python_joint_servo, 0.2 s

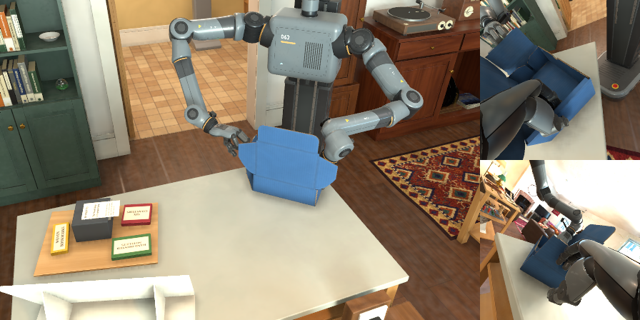R joints 69 76 -113 106 20 37 36, 474 -120 897, 8 50 -86, 10 86 50, 50, tips 17 14 124, 27 81 125, 6 80 124, -13 40 66. L joints 34 53 -43 102 83 -80 -59, 502 192 846, 1 22 -97, 22 95 22, 4, tips 18 -35 124, 24 -57 123, 6 -54 122, -14 -42 57. Torso joints 683. Base. Camera 1755 355 1829, -76 -28 -58, -36 93 1
right.servo_j([1.208, 1.321, -1.976, 1.849, 0.353, 0.648, 0.633])
right.gripper.move(0.050)
right.move_thumb(0.017, 0.014, 0.124)
right.move_index(0.027, 0.081, 0.125)
right.move_middle(0.006, 0.080, 0.124)
right.move_ring(-0.013, 0.040, 0.066)
left.servo_j([0.594, 0.917, -0.751, 1.779, 1.449, -1.396, -1.036])
left.gripper.move(0.004)
left.move_thumb(0.018, -0.035, 0.124)
left.move_index(0.024, -0.057, 0.123)
left.move_middle(0.006, -0.054, 0.122)
left.move_ring(-0.014, -0.042, 0.057)
torso.move(0.683)
base.move(0.000, 0.000, 0.000)

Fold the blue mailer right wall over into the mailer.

right.servo_j([1.225, 1.296, -1.979, 1.828, 0.343, 0.669, 0.653])
right.gripper.move(0.040)
right.move_thumb(0.018, 0.025, 0.123)
right.move_index(0.026, 0.075, 0.124)
right.move_middle(0.006, 0.076, 0.124)
right.move_ring(-0.013, 0.040, 0.064)
left.servo_j([0.598, 0.907, -0.766, 1.767, 1.439, -1.397, -1.035])
left.gripper.move(0.000)
left.move_thumb(0.022, -0.074, 0.103)
left.move_index(0.023, -0.041, 0.117)
left.move_middle(0.006, -0.043, 0.117)
